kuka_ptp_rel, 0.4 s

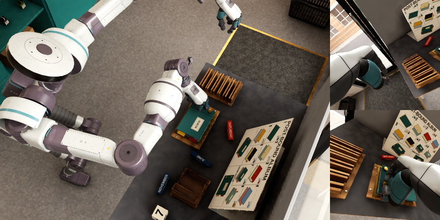R joints 130 8 -88 94 60 -105 108, 758 158 910, -1 1 -100, 88 -47 -2, 3, tips 23 40 133, 27 73 136, 9 55 80. L joints -40 116 104 82 90 -80 5, 820 475 1124, -1 -1 -100, -97 26 0, 2, tips 21 -41 153, 24 -74 155, 9 -54 92. Torso joints 276. Base. Camera 845 -683 2372, -14 47 -87, 97 25 -1

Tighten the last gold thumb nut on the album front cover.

R: PTP_REL {A1 6.95, A2 -9.59, A3 -10.48, A4 -16.61, A5 24.30, A6 -7.91, A7 36.02}
R: GRIP(0.0)
R: SET_middle({middle_x 0.0, middle_y 1.0, middle_z -0.9})
L: PTP_REL {A1 -0.38, A2 -0.02, A3 -0.14, A4 0.13, A5 -0.08, A6 0.31, A7 0.07}
L: GRIP(2.5)
SET_torso({t1 3.5})
